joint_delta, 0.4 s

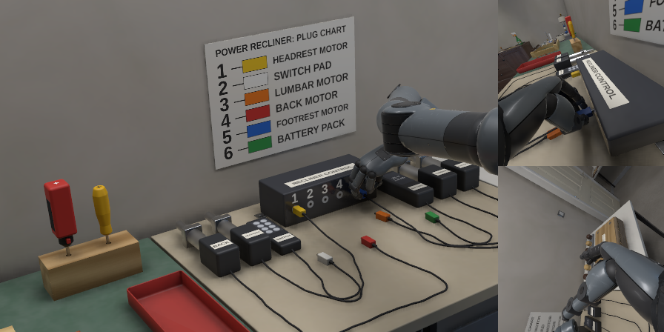R joints 44 59 -18 144 -147 72 -16, 485 -19 384, 55 83 7, 79 -49 -37, 96, tips 17 -13 122, 29 106 123, 6 107 125, -18 107 121. L joints 59 60 -59 52 -137 104 -35, 588 535 49, 18 33 -93, 75 -65 -9, 10, tips 16 -34 123, 25 -60 125, 6 -60 124, -14 -43 56. Torso joints 558. Camera -1032 382 754, 90 23 -36, 23 -97 -7

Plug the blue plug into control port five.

R502497496496498499499500 L514475500447488483491490t507462480i498523490m500518490r500500500
